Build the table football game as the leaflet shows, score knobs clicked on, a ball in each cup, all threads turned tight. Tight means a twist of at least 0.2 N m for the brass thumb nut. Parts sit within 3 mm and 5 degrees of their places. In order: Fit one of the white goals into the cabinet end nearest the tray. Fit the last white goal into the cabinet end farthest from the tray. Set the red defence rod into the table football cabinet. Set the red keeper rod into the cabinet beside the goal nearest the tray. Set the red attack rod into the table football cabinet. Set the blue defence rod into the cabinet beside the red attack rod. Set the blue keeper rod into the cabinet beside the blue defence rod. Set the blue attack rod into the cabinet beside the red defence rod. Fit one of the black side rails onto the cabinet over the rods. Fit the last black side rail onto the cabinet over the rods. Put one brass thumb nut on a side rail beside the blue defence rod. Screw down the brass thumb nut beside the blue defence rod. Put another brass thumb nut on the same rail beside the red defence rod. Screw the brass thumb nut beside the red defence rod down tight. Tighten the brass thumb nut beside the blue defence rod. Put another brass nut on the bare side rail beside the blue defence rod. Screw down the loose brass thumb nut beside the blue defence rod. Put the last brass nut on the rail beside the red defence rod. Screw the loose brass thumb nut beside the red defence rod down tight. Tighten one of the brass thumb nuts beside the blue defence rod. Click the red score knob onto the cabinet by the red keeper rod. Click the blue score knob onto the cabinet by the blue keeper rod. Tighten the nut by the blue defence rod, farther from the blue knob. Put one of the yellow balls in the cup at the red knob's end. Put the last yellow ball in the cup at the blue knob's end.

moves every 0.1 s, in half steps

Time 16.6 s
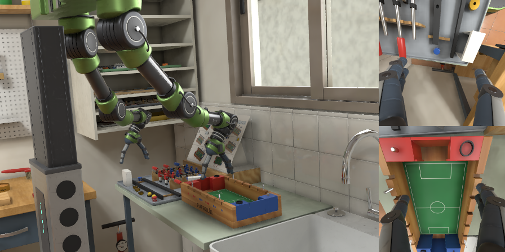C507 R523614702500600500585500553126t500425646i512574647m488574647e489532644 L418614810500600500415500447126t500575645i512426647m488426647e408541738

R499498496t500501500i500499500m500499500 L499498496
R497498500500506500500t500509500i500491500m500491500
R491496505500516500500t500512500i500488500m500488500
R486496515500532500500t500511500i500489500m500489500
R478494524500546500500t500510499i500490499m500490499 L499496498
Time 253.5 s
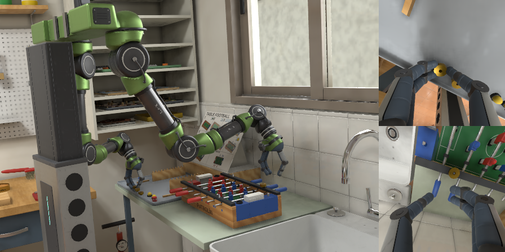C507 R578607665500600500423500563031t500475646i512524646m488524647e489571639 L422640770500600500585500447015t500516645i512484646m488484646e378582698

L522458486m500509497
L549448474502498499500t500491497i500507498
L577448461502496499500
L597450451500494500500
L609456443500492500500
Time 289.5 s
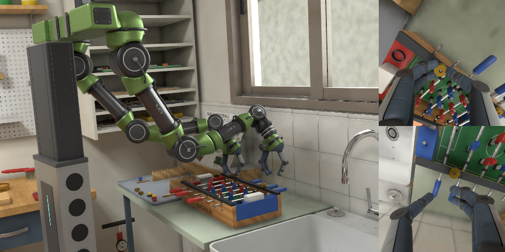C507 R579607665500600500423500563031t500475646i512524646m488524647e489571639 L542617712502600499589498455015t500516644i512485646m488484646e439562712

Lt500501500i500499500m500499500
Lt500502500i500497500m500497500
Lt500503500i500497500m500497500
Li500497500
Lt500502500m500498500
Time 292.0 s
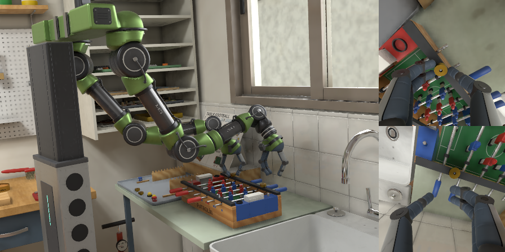C507 R579607665500600500423500563031t500475646i512524646m488524647e489571639 L542617712504600499598496479024t500520645i512479646m488480647e436565710

hold
hold
hold
Lt500496500i500504500m500505500
hold
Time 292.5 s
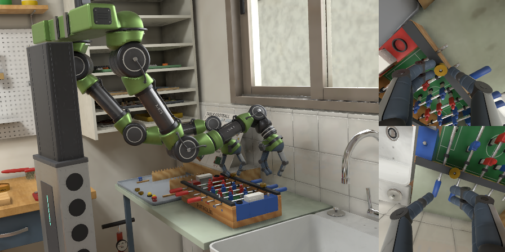C507 R579607665500600500423500563031t500475646i512524646m488524647e489571639 L542617712504600499598496478024t500522645i512480646m488480646e436565710

Lt500496500i500504500
Lt500496500i500504500m500501500
Lt500498499i500501499m500502499
Lt500487494i500510496m500512495
Lt500477488i500518492m500520491
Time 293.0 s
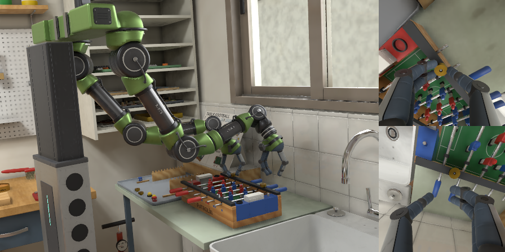C507 R579607665500600500423500563031t500475646i512524646m488524647e489571639 L542617712504600499598496478016t500517645i512483646m488484646e436565710

Lt500477489i500518493
Lt500477488i500519492m500520492
Lt500477488
L497496500500504500500
L497496500500518500500
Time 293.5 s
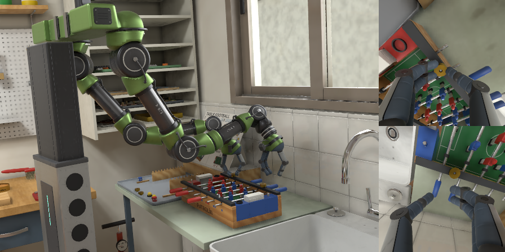C507 R579607665500600500423500563031t500475646i512524646m488524647e489571639 L542617712503600499597497478013t500516644i512485645m488485646e436564710

L497496500500532500500
L497496500500542500500
L497496500499546498500t500474486i500521491m500522490
L497496500499548498500i500522490
L497496503500546497500
